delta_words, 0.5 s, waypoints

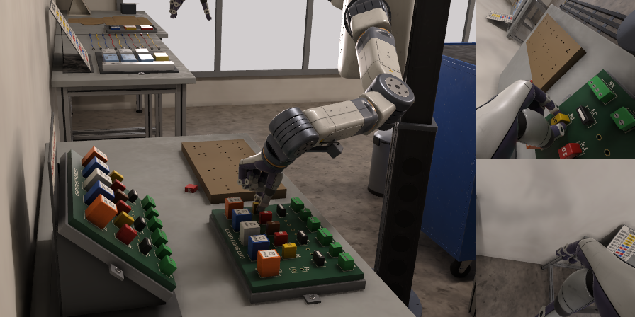R -143 227 1932, 0 100 0, -99 0 17, 96, tips 15 -12 123, 21 106 124, 4 106 125, -13 107 122, -28 104 102. L 61 509 1110, -18 98 -2, 28 3 -96, 0, tips 16 -37 124, 19 -59 126, 7 -45 62, -10 -43 56, -22 -42 50. Base. Camera 554, 1 35 94, 100 -4 0

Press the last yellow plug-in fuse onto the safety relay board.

R left 1 near 2 tipaway 0 L right 2 up 3 tipaway 0t502488496i499514496m500500500r500501500l501501501 B500500500
